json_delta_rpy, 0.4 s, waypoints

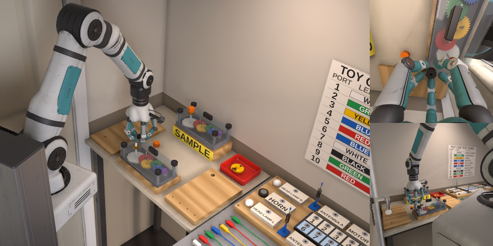R 537 -27 893, 0 -1 -100, -44 90 0, 32, tips 0 -24 147, 23 -7 146, 14 20 146, -14 19 147, -23 -7 147. Base. Camera -640 -737 1928, 75 34 -58, 45 -89 7

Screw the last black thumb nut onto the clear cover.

{"arm": {"position": {"x": 0.1, "y": -0.2, "z": 0.2}, "rotation": {"roll": 0.5, "pitch": 0.0, "yaw": 46.9}, "thumb": {"thumb_x": 0.0, "thumb_y": 0.9, "thumb_z": -0.7}, "index": {"index_x": -0.7, "index_y": -0.1, "index_z": -0.1}, "middle": {"middle_x": 0.3, "middle_y": -0.6, "middle_z": 0.0}, "ring": {"ring_x": -0.4, "ring_y": -0.2, "ring_z": 0.0}, "little": {"little_x": 0.6, "little_y": 0.0, "little_z": 0.1}}}
